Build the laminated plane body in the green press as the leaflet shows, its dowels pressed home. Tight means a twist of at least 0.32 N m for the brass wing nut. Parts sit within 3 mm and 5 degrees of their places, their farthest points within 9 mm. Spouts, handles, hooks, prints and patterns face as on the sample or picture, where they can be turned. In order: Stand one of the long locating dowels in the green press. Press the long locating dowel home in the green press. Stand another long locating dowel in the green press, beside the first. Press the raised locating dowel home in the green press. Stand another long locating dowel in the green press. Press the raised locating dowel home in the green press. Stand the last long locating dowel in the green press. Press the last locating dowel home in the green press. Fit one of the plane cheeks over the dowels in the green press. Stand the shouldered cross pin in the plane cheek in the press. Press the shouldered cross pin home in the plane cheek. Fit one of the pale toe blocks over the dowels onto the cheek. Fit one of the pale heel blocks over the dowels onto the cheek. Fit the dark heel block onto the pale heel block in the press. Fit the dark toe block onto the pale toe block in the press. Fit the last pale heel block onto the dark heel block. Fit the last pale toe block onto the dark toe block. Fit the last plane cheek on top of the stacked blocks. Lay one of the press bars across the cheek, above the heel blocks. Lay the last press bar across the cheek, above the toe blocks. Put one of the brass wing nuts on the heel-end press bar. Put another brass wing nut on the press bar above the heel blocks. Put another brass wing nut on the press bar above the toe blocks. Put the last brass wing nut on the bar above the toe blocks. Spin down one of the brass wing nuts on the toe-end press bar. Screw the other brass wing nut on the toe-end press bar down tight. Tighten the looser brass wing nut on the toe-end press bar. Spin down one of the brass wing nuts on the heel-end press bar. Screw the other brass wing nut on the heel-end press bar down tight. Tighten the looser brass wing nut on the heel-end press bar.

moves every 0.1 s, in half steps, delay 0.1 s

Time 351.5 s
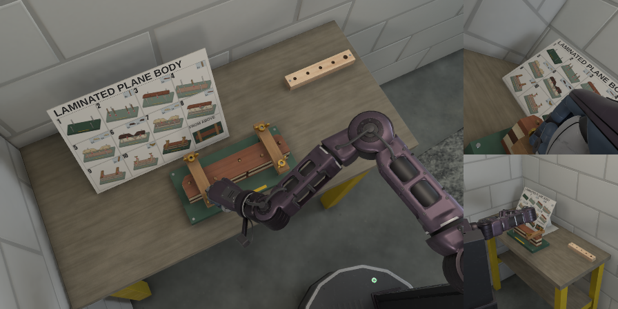C569 R494760318472595510421471554000t518537568i515539604m505536563r491534555l481533551e579702339

R466500531i500501500
R486500546
R514500544i500501500
R536498533
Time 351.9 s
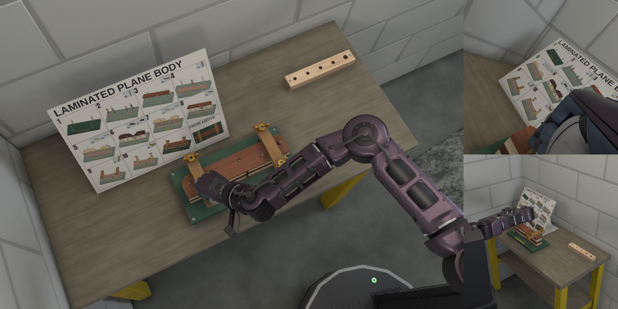C569 R489760326472595510421471554000t518537568i515537603m505536563r491534555l481533551e578702338

R548498513i499502501
R551498496i499503501
R541500472i499503501
R524500455i499503501
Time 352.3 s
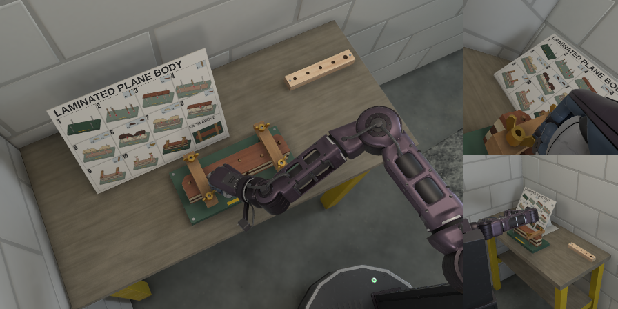C569 R497760327471595510421471554000t518537568i514540605m505536563r491534555l481533551e583702341

R499500451
R474500459
R457500475i500499500e458498477
R451500493i500499500e464496480
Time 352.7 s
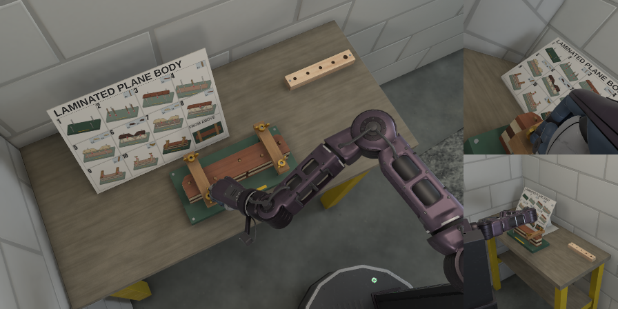C569 R496760319472595510421471554000t518537568i514542605m505536563r491534555l481533551e580703340

R457498516e481498488
R469498536
R494498545
R520500543
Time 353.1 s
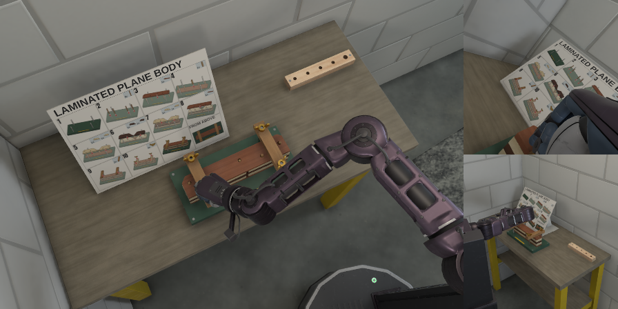C569 R488760323472595510421471554000t518537568i515539604m505536563r491534555l481533551e575702337

R539500528
R547498509i499503501
R546498487
R540498470
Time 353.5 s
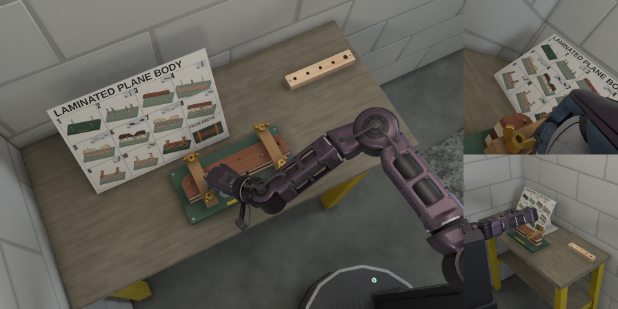C569 R495760328471595510421471554000t518537568i514542605m505536563r491534555l481533551e582702341

R519500457i500498499
R493500452
R470500460i500498499
R455500476i500498499
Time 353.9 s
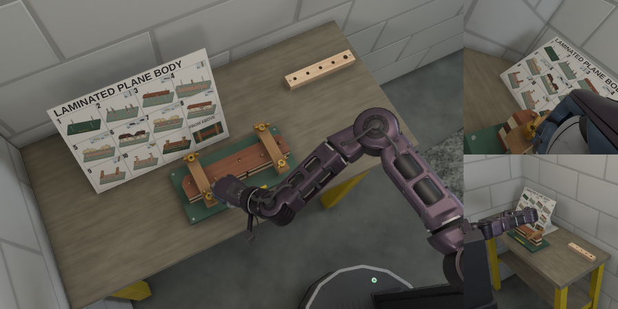C569 R498761320471595510421471554000t518537568i514542605m505536563r491534555l481533551e582702341

R450500497i500502501
R455500519i500499500
R476500536i499503501
R498498546i500501500
